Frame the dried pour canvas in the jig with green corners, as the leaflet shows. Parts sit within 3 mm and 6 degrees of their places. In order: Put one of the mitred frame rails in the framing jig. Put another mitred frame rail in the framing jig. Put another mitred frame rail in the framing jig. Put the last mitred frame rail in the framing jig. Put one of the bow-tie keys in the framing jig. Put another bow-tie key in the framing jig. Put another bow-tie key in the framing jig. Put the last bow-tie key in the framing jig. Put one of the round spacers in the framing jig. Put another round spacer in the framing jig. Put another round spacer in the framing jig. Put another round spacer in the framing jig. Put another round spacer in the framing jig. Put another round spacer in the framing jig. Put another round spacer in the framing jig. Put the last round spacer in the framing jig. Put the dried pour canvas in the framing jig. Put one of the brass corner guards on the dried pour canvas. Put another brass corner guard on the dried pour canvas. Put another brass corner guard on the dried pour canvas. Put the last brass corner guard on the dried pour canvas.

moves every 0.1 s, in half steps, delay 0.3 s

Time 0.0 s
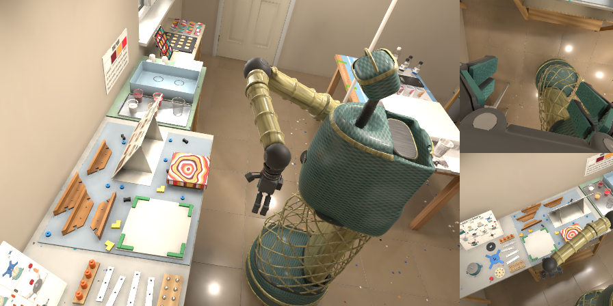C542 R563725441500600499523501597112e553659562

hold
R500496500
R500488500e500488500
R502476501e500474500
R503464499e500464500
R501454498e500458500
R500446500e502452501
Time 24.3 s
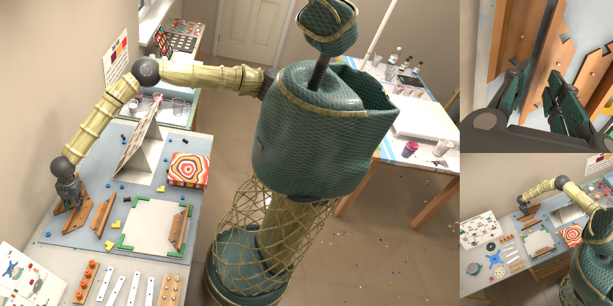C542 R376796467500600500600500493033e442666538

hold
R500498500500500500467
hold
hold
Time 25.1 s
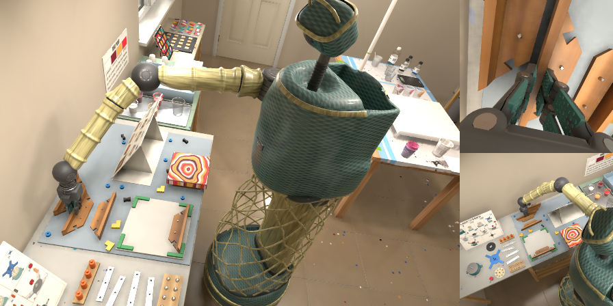C542 R376801467499600500600501493011e442669537

hold
R502500501
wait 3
R503474499
R504448498
R510436495500494500500e502444508
R526442488500486500500
R557464474501472498500
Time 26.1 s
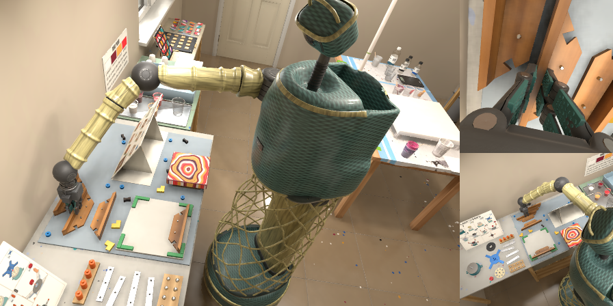C542 R376799467499600500600501493011e442667537

R583486463503458499500
R601498453502448501500
R611498447500444500500
R616498448501442498500e508474477
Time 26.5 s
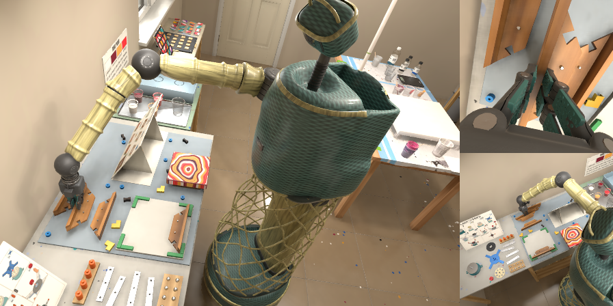C542 R383787464499600500600501504011e442656539

R616498448501440498500e510474466
R613498449501442498500e510480461
R615500445501442498500e511484460
R615498445500442500500e513486454
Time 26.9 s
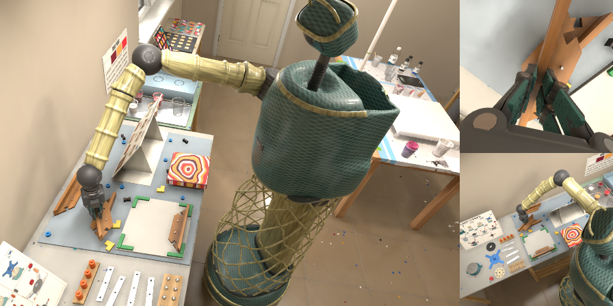C542 R406787452498600501589502545011e444649535

R617498446500440500500e515488450
R617500446501442498500e516492449
R614500447501444498500e518492445
R600500454500450500500
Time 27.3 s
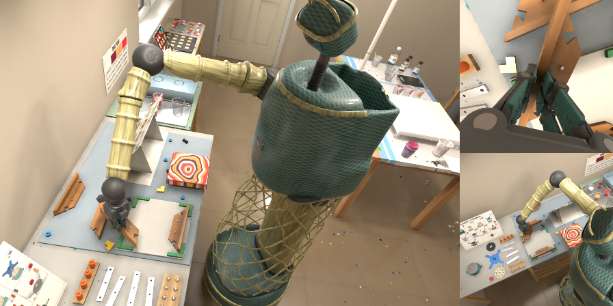C542 R432787440497600500560501580011e446644525

R580504463500458500500
R550516477498474499500
R525528490498488499500
R508522498
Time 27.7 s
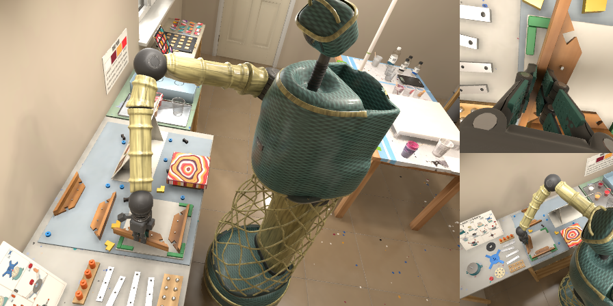C542 R456787429497600500522501598011e450642513

R501508498500498500500
hold
hold
R504502509
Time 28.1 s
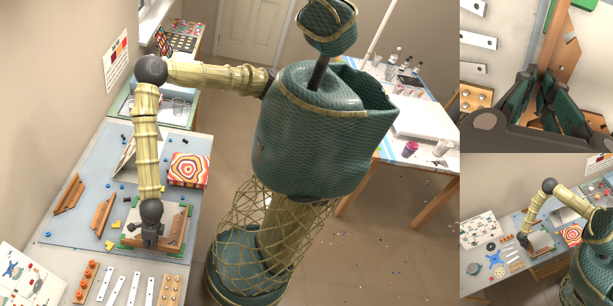C542 R463792426498600499509501600011e451646508

R507506519499500497500
R505508515
R503510507
R503508502
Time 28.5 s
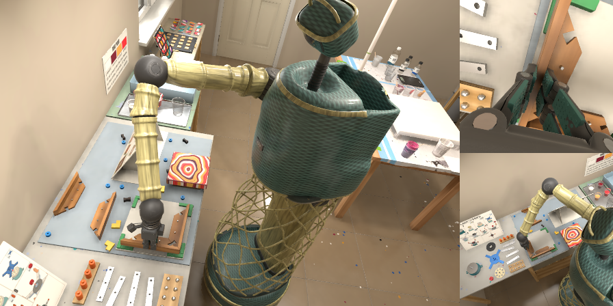C542 R464792426498600499508501600011e451646508

R504506500
R503506502
R502510501501498498500
R501510498
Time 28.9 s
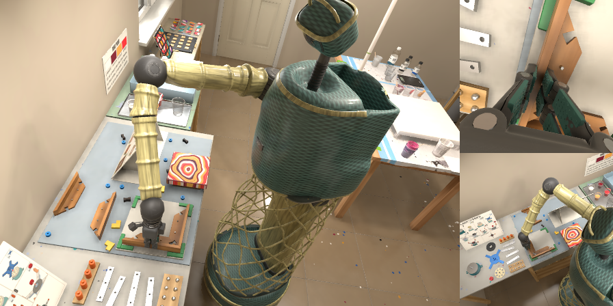C542 R464794428499600498508502600011e451647509

R502506497
R502506497498498499500
hold
hold
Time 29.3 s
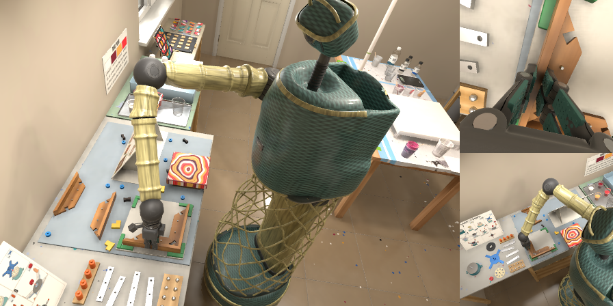C542 R465795428500600499508501600011e450649509

R502492497
R500482496
R494478491499500502500
R489484488500502504500
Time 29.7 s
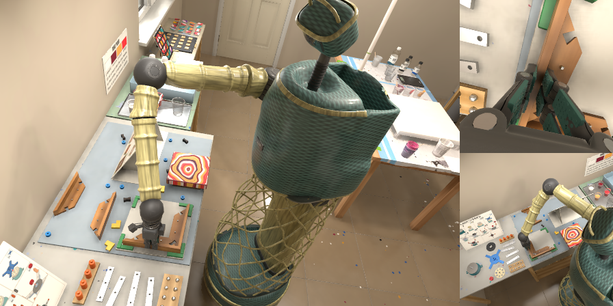C542 R465795428500600499508501600011e450649509

R491492492
hold
hold
hold
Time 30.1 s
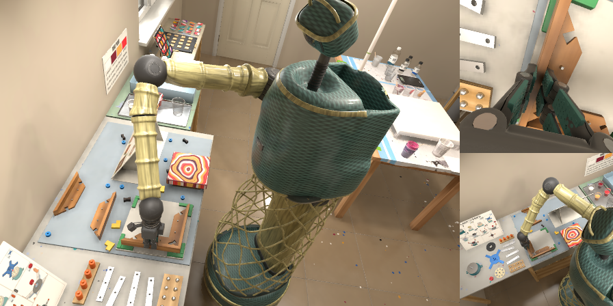C542 R464792426499600498508502600011e451647510

R505504508502500501500
R508512514e504492493
R506514509e505498489
R503512502e502506494
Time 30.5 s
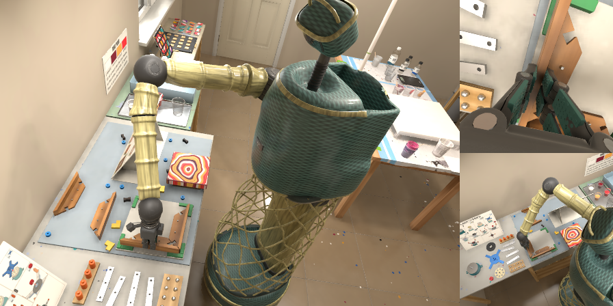C542 R463792426498600498508502600011e451646509

R503508502e500506496
R503504502e500504496
R503506499e498510499
R501510498498500499500e496516502
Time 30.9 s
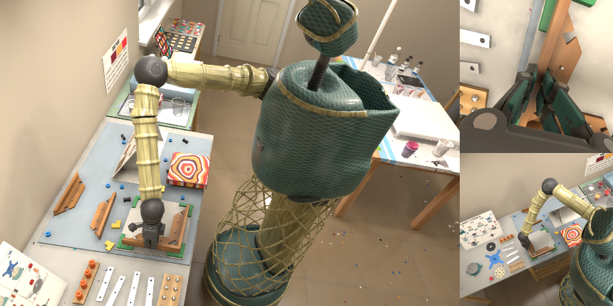C542 R464795428498600499508501600011e451647508

R499510497e498512499
R498512496e499510497
Re500510496
hold
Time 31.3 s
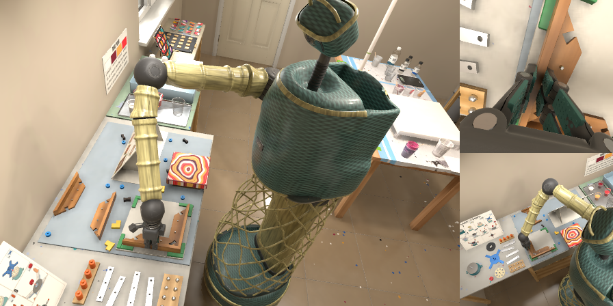C542 R465795428498600499508501600011e451648508

hold
hold
R498498496
R499488494
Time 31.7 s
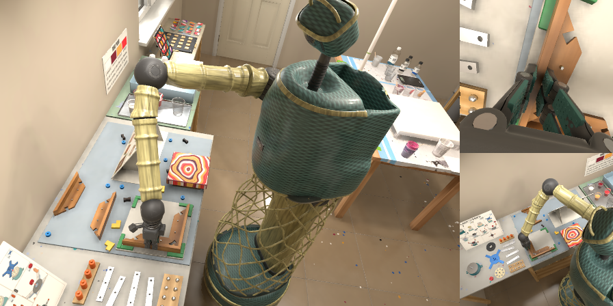C542 R465795428499600499508501600011e451648508

R495482490501502503500
R494482487
R496488491501500503500
R498496496
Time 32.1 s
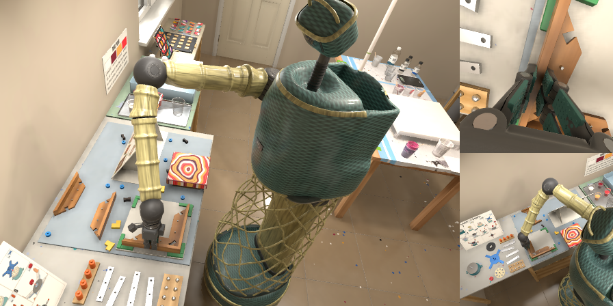C542 R464795427499600499508502600011e451647509

hold
hold
R505504508
R508508514
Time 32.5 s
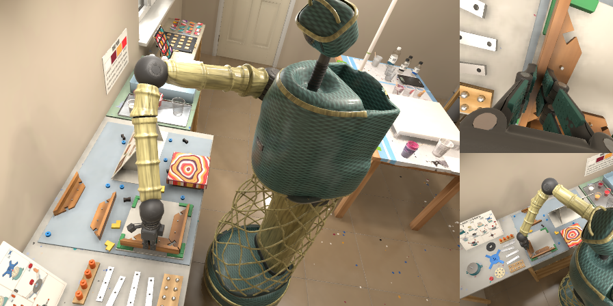C542 R463792426497600499509501600011e452646507

R504512512
R500512507501500498500
R503510502
hold
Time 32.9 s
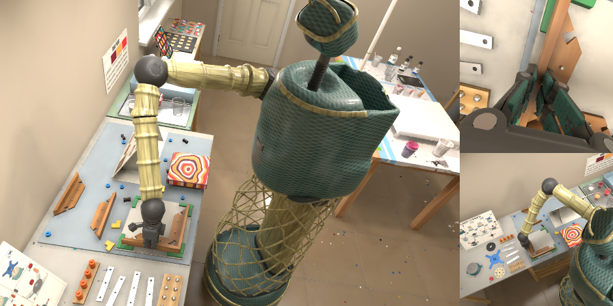C542 R464794427497600499509501600011e452646508

R503506499500500500500
R500510500501500498500
R498512499
R499512497
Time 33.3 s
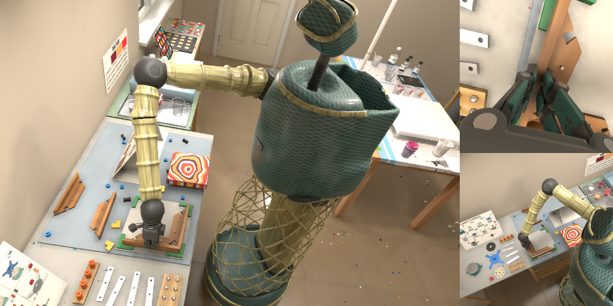C542 R464795428498600499509501600011e451647508

R499514497
hold
hold
R499500497
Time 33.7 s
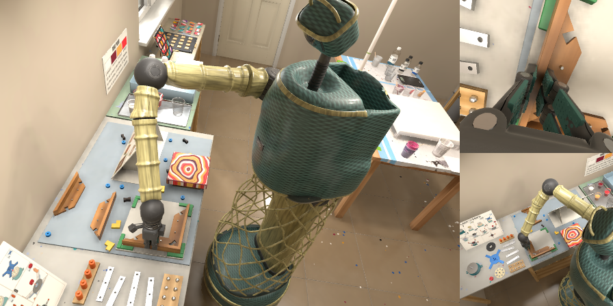C542 R464795428499600500508500600011e451648508

R498490496
R496482491501500503500
R495480485501500506500
R496488491
hold
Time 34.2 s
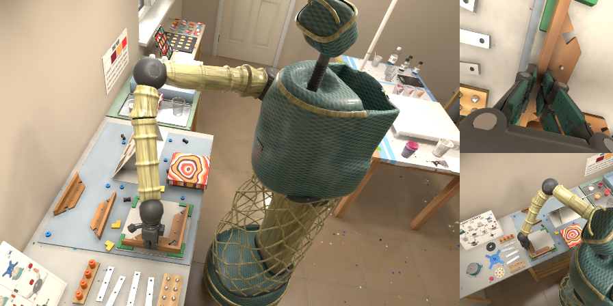C542 R464794427499600500509500600011e451648509

R498500499
hold
R502500501
R505504508
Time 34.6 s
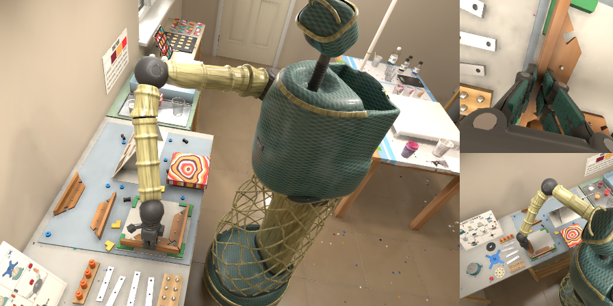C542 R463792426496600500509500600011e452646507

R506510516
R503512514e500500500
R500512507e500506496
R502508501e500506496
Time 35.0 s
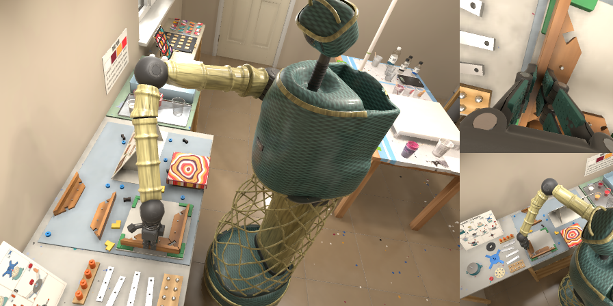C542 R464793427496600500509500600011e452646507

R503506499500500500500e500502500
R503508499500500500500e500508496
R500512500500500500500e499510497
R501514498500500500500e499510497
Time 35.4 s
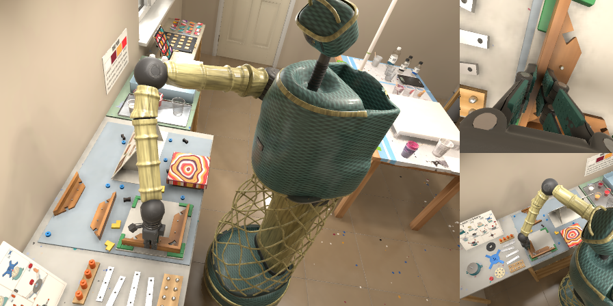C542 R464795428498600500508500600011e451647507

R499514497e500508496
Re502508494
hold
hold
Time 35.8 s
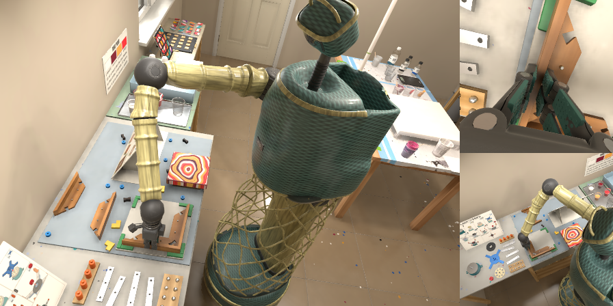C542 R464795428498600500508500600011e451648508

hold
R499502497
R500490496
R498484489501500503500
R497482486
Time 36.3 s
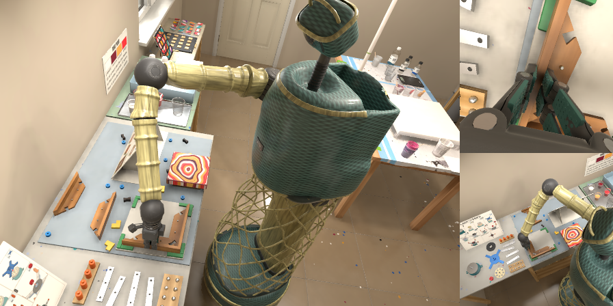C542 R464795428498600500508500600011e451648508

R498488492501502503500
hold
hold
R501498498
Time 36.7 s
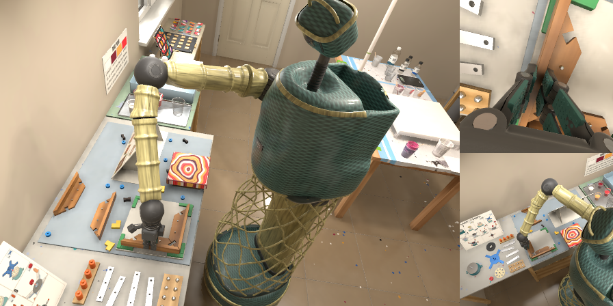C542 R464793426497600500508500600011e452646507

hold
hold
R499506509500498500500
R500512519
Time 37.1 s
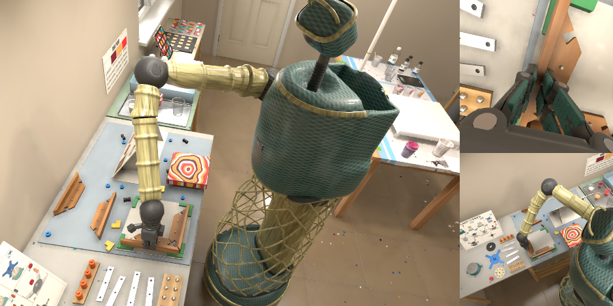C542 R463792426496600500509500600011e452646506

R501514517
R499514509
R502510501
R506504499
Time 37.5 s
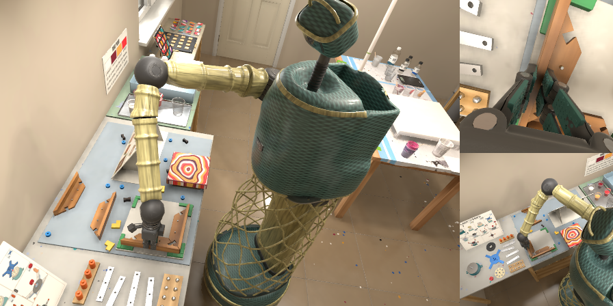C542 R463794427496600500508500600011e452646507

R503504499
R500508500499500497500
R499508497
R499506497
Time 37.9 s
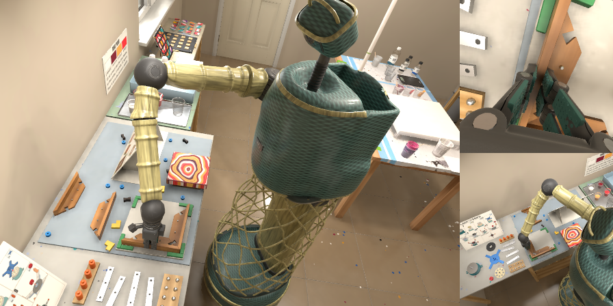C542 R464796429496600500508500600011e452647507

R499502497
hold
hold
R499500497499500502512
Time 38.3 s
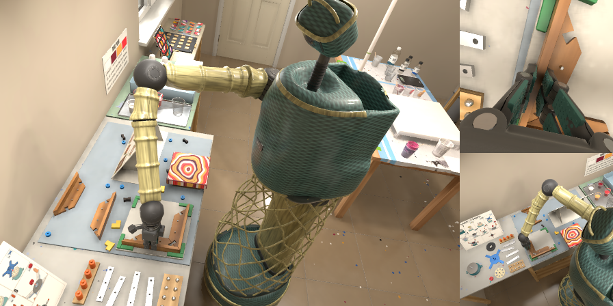C542 R464798429498600501508500600011e451649508

hold
R501500498
hold
R500486500
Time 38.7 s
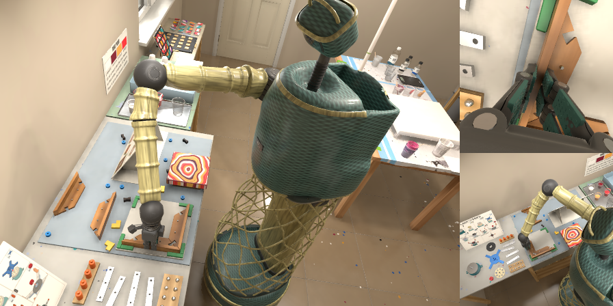C542 R464798428498600500508500600016e451650508

R500464500e502470508
R494454506500504500500e500460519
R485464512500514500500e498470522
R463478524501530498503e492482531
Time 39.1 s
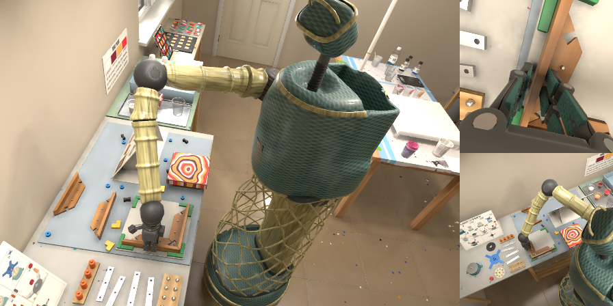C542 R464797428498600500508500600024e451649508

R437492543499550497500
R417498556498566499500
R408500563500574500500
R407498562500576500500
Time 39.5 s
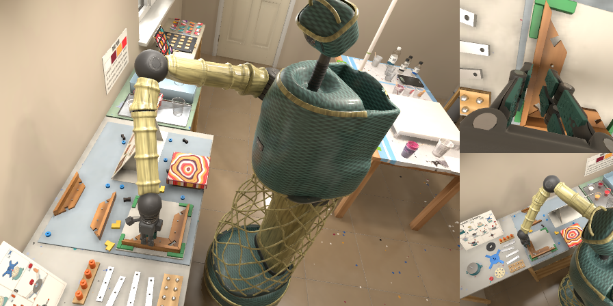C542 R460789431498600500520500598026e451642512

R408500563500576500500e488498552
R405500563500576500504e491498548
R404500565498576499500e491500548
R410500559498572499500
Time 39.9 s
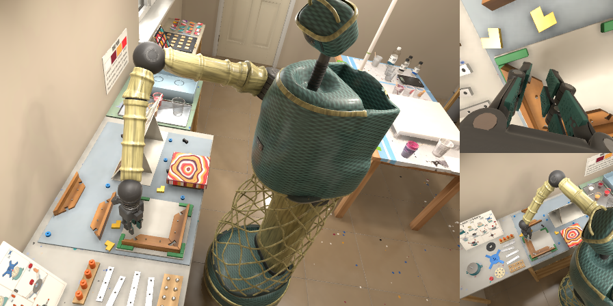C542 R442788443499600501562500578027e447642526

R417500556500566500500
R436506545500552500500
R462518526502532501500
R484520511502514501500
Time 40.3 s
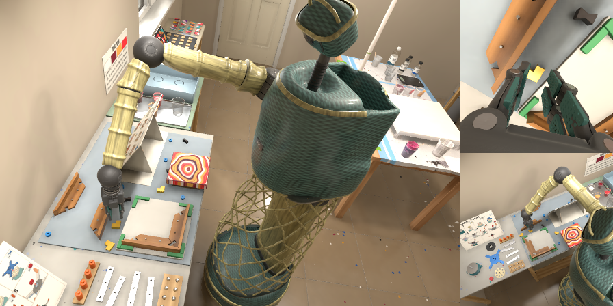C542 R419789459500600500597500524031e445642537

R494510501
R500500500499500502500
R503498499
hold
